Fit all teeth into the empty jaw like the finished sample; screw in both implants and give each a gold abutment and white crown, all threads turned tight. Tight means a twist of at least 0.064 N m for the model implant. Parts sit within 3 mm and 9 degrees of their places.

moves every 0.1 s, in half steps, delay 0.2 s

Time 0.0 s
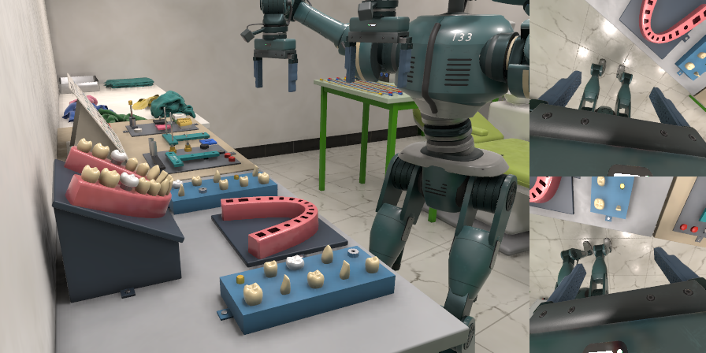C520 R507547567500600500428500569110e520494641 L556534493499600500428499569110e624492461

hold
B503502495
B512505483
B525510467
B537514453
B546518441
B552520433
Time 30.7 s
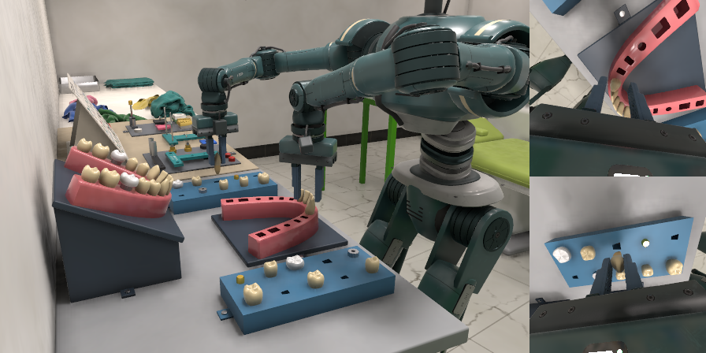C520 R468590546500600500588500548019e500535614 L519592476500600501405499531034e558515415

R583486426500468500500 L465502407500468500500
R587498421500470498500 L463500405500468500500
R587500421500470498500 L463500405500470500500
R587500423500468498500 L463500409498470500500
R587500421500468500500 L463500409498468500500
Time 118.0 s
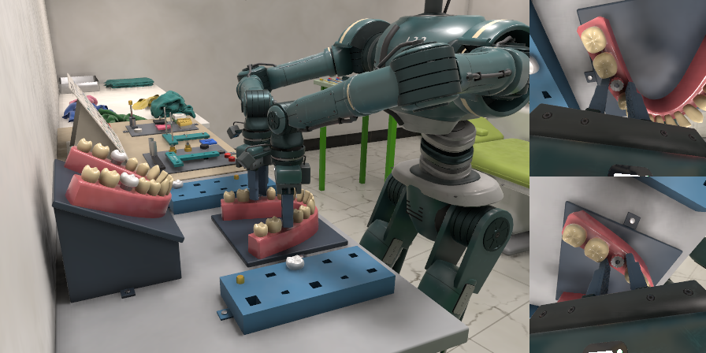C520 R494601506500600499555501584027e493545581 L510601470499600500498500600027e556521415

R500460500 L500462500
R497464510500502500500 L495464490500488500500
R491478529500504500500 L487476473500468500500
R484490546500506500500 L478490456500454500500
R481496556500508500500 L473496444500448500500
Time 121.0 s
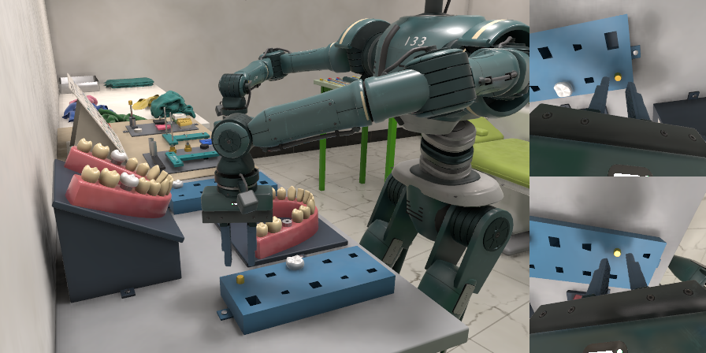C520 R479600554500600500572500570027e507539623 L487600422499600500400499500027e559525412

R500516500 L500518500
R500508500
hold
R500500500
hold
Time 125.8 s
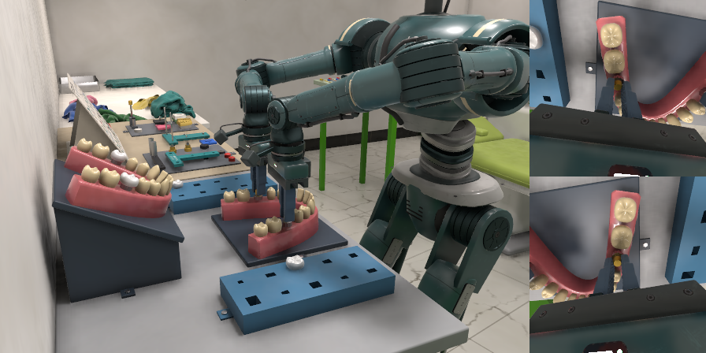C520 R494599506501600500454500589013e492542581 L510599469499600501470499596013e557520415

R500500500 L500500500
hold
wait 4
R500500500500500500517 L500500500500500500517
hold
hold
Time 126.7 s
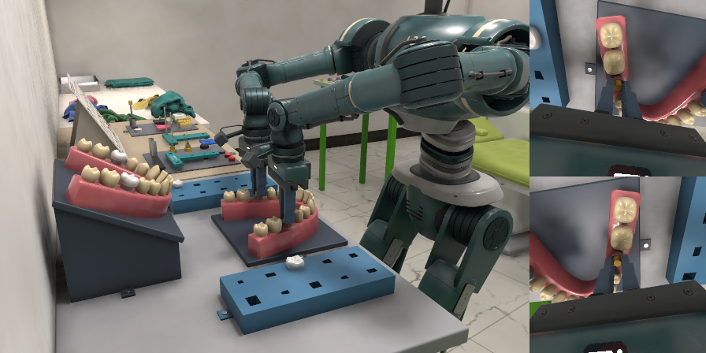C520 R494600506501600500454500589014e492542581 L510599469499600501470499596018e557520415

hold
hold
R500494500 L500494500
R500484500 L500486500
R500472500 L500474500
R498466500 L500468500
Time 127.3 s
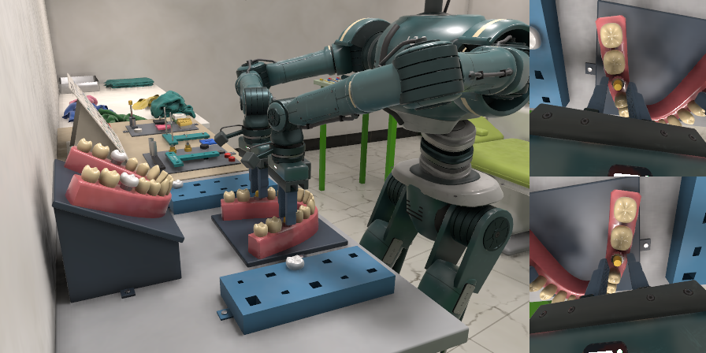C520 R494599506501600500454500589030e492542581 L509598469499600501470499596030e557520415

R477472514500514500500 L501472486500484500500
R449482531500532500500 L501484466500462500500
R420492548500544500500 L501492448500448500500
R405498557500546500500 L502498438500444498500
R398500562500546500500 L503500429500442498500
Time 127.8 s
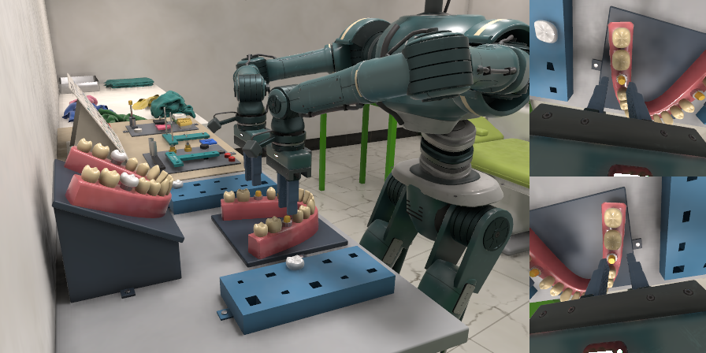C520 R487592511501600500468500595030e492538587 L510592465499600501454499589030e562517411

R394500563500546500500 L505500425500442500500
R396500562500546500500 L505500427500444500500e540494474
R396500562500546502500 L503502431498444500500
R401502560500544502500 L502502441498444500500
R409502555502544502500 L503504449500444500500
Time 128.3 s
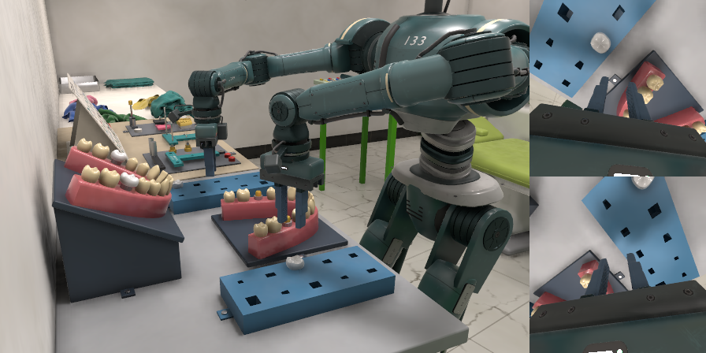C520 R460592528502600499510501599030e493537594 L511592446499600501415499553030e572517404

R430506543502546502500 L502506462500444500500
R451512529500546502500 L501510472498444500500
R471512517500532502500 L500508484498462500500
L499504494500484500500
R498502500500502500500
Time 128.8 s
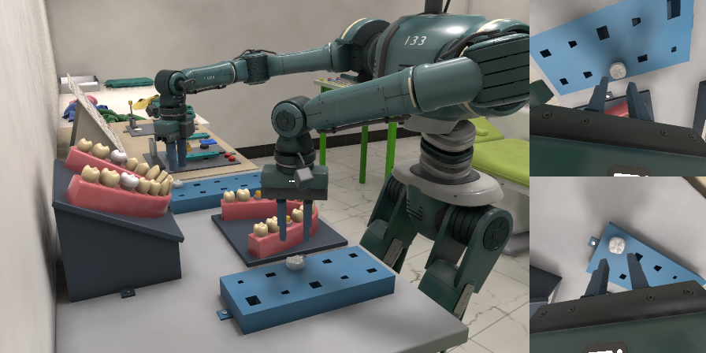C520 R441594540501600499550500587030e493537593 L511594435499600500400499504030e576518401

hold
R500500498
R502500498500500500512 L500500502500500500512
R504514498500498500500 L502516500500498500500
R504536498500496502500 L502538500500494500500
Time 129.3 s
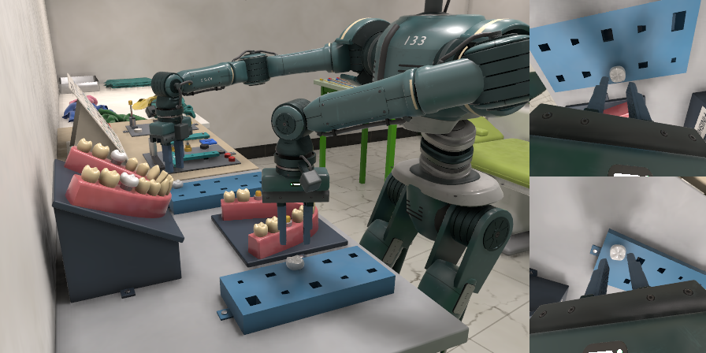C520 R440594540501600499552500585030e493537592 L511594434499600500400499501030e576518401

R504548496 L500546500502494500500
R502544498500498500500 L500542498
R500532500 L500532500e494508503
R500520500 L500522500
R500512502 L498510500
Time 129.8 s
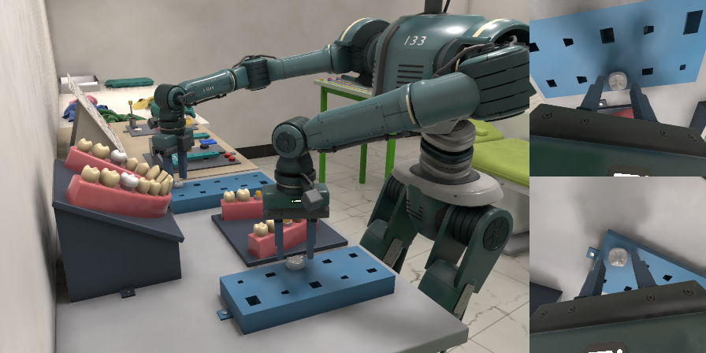C520 R441603539500600500550500586042e493541592 L511603434500600501400500497042e574522402

hold
hold
R500498500500500500482 L500498500500500500482
hold
hold
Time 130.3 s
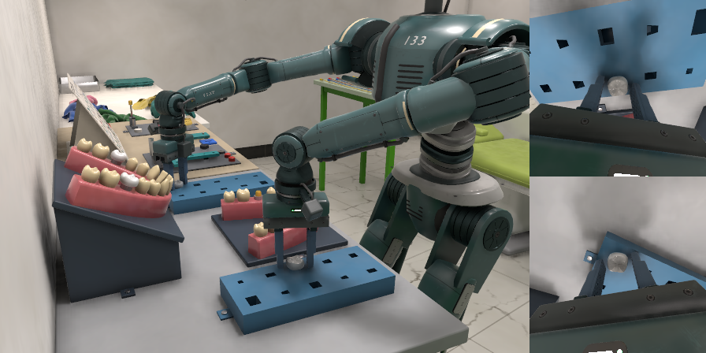C520 R441606539500600500550500586042e493542592 L511605434499600501400499497042e574523402

hold
hold
R500494500 L500494500
R500484500 L500484500
R509460493500486500500 L500468504500516500500
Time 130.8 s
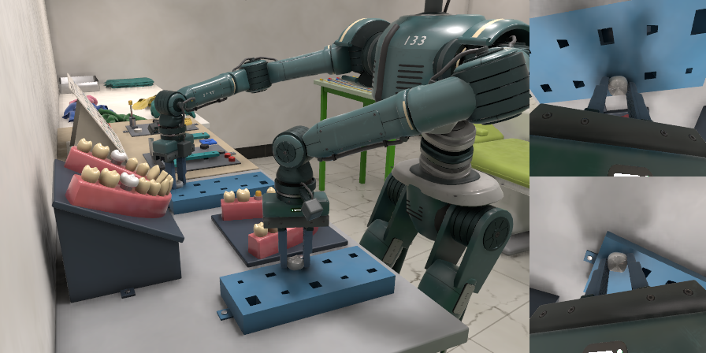C520 R441605539500600500550500586029e493542592 L511605434499600501400500497029e574523402

R525438486502468500500 L501454510500540500500
R555442467500458500500 L499452530500556500500
R587466447500456498500 L497460553500560500500
R606488435500454498500 L497476573500560500500
R612498433500454498500 L496488581500558500500e457490528
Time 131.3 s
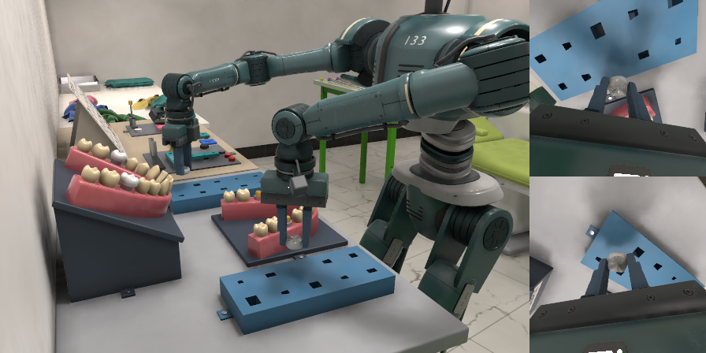C520 R452593532500600500525500597029e493537594 L511595440499600501406499533029e573518403

R614500433500454498500 L496498583500558500500e453492533
R612500433500456500500 L496500579500558500500
R606502435500456500500 L497500571502558500500
R597500442500456498500 L498500560502558500500
R580500452500456498500 L499500548500558500500
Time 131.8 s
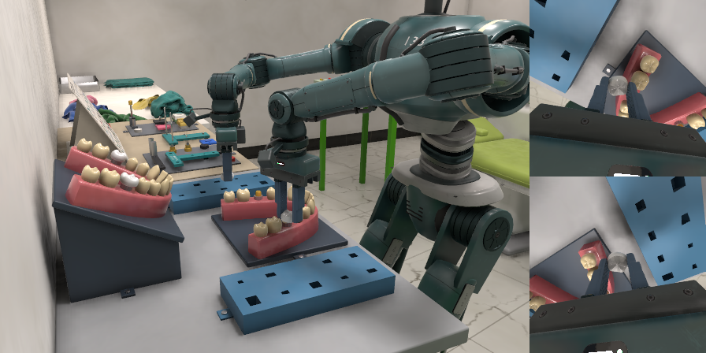C520 R481593514500600500483500599029e492539588 L510593461500600501437499577029e562517411

R559500464500456500500 L497500536500558500500
R532500479500468500500 L498500520500540500500
R513500491 L499500508500518500500
hold
hold
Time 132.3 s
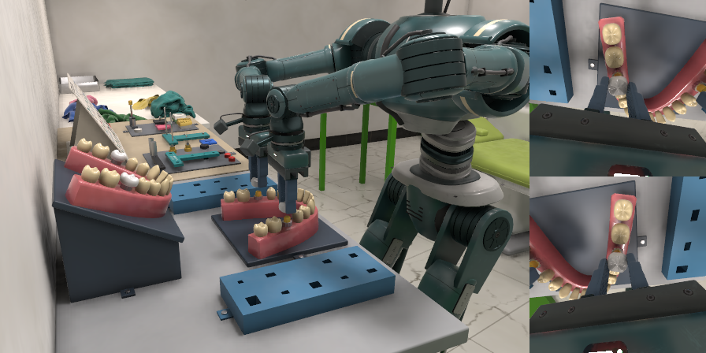C520 R494593506500600500453500588029e492540580 L510593470500600501472499596029e557518415

hold
R500504502 L502504498500498500500
R500508502500500498500 L502508498500496500500
R500510502 L502510498500496500500
R498510502 L500510500
R500510500 L500510500
